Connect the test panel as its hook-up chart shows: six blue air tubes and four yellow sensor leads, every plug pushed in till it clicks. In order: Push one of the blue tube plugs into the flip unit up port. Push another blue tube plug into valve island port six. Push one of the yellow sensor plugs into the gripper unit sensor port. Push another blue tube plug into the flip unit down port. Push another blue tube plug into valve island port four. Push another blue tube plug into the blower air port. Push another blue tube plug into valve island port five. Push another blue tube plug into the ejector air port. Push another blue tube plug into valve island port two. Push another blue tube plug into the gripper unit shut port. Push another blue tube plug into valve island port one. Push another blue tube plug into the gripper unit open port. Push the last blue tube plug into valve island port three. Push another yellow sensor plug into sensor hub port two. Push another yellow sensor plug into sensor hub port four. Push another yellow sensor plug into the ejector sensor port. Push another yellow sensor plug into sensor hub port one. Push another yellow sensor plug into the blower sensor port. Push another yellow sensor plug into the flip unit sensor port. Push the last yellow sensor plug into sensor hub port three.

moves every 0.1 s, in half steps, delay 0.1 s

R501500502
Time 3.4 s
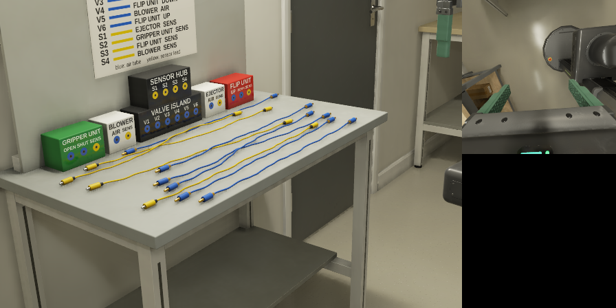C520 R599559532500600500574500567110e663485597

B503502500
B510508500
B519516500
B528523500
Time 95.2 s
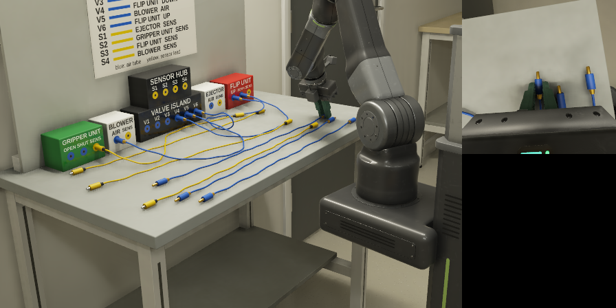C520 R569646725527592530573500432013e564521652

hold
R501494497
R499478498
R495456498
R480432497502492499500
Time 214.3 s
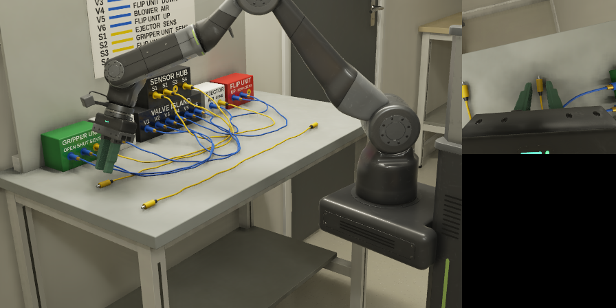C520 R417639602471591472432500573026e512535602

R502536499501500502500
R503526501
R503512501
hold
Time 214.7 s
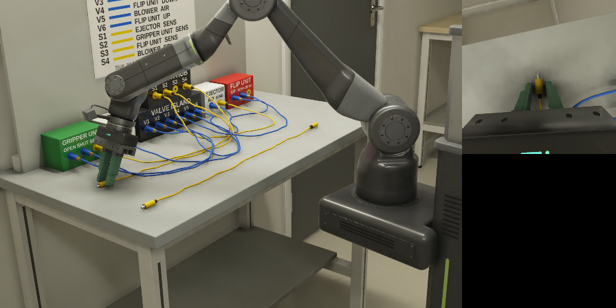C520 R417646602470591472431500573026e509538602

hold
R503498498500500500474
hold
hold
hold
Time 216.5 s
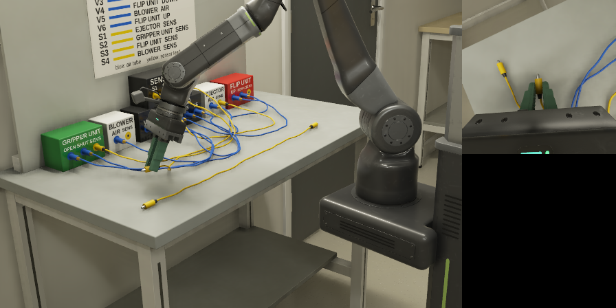C520 R449634596464591481453500588013e538517597

R574474562502536499500
R548474585501538497500
R518476600499538498500
R496474606500536500500
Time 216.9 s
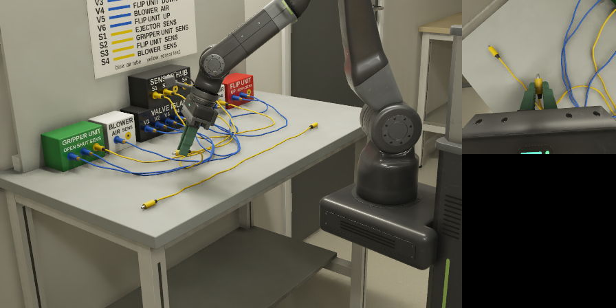C520 R465629608460591491479500598013e554511599

R479470604502536499500
R469464600502538499500
R461458593502538499500
R453452587503538501500
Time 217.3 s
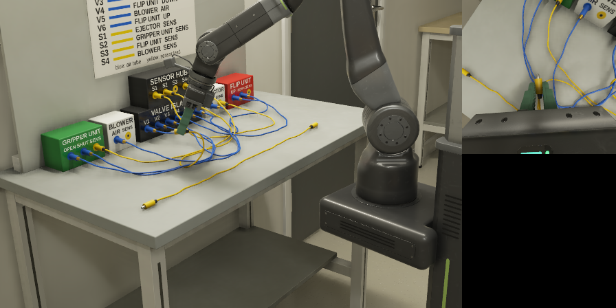C520 R462622630460592502506501600013e553511604

R442450581501538502500
R437460575501536502500
R438498569502536499500
R444540559502536499500
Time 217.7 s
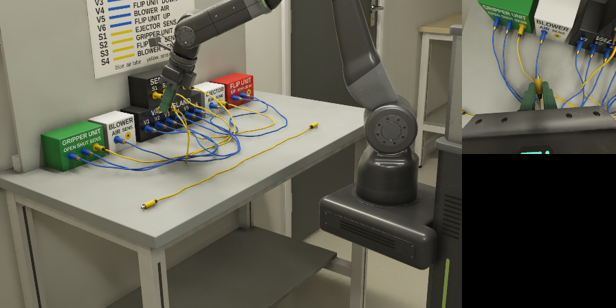C520 R450613647462591513534501594013e546514608

R457576545501536502500
R468592529501534502500
R471594526501526502500
R467582528501516502500
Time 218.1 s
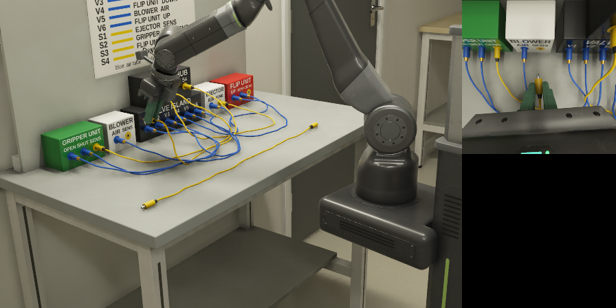C520 R439627657467592523557500582013e529523613

R467552530501508502500
R469522527
R484504516
R497498506500500500500
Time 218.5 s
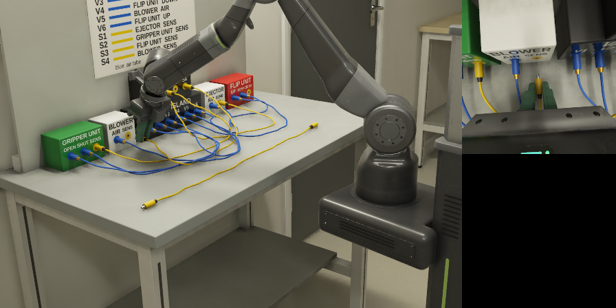C520 R432639663469591526564500577013e518532616

hold
hold
R492500507
R483500514
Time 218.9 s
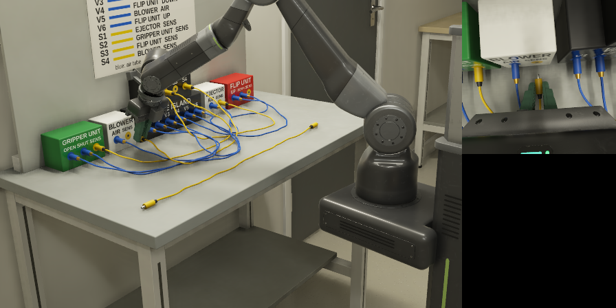C520 R431639664469591526564500577013e517532617

R482498517
R486496515498500501500
R487498514
R487498514
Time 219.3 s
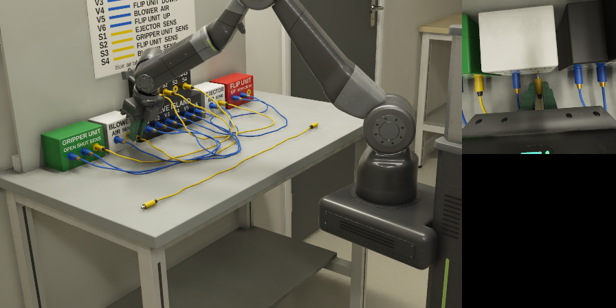C520 R427639667469592525564500577013e515535619

R483498514
R480498518
hold
R490498510
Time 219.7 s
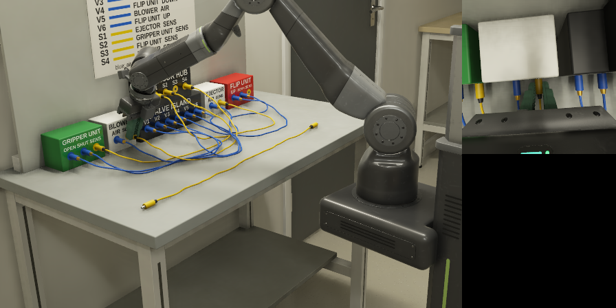C520 R425639669470592524564500577013e513537620

R498498504
R503498498
R505498497
hold
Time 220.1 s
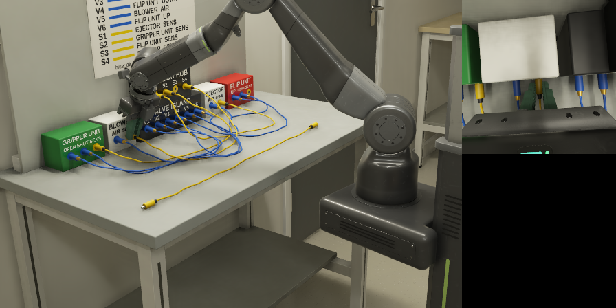C520 R425639669469592525564500577012e513537620

hold
R506498499500500500514
hold
hold
hold
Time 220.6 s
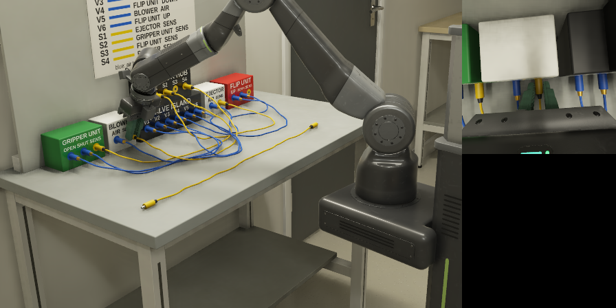C520 R425639669469592525564500577026e514536620

hold
R502498499
R505490497
R513474490
R524450482500502500500
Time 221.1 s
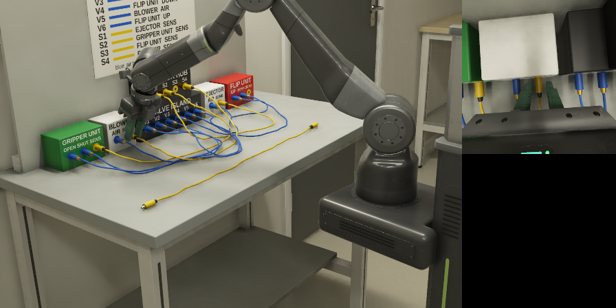C520 R426639669469592525564500577026e514536619

R534430474
R542418469500508500500
R550414471500516500500
R562418479500522500500
